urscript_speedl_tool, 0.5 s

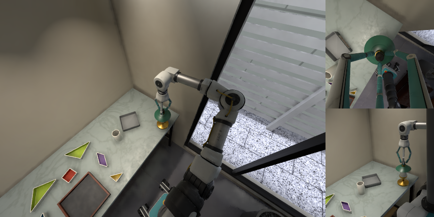R -3 760 526, 0 100 0, 79 0 -61, 37, tips 0 -25 199, 22 12 199, -21 13 199. Base. Camera 974, 0 81 58, 100 0 0

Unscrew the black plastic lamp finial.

speedl(in_tool([0.001, -0.001, 0.000, 0.01, -0.01, 1.99]), a=5)
rq_move(201)
set_thumb([0.000, 0.000, 0.000])
set_index([0.000, 0.000, 0.000])
set_middle([0.000, 0.000, 0.000])
set_base([0.000, 0.000, 0.000])
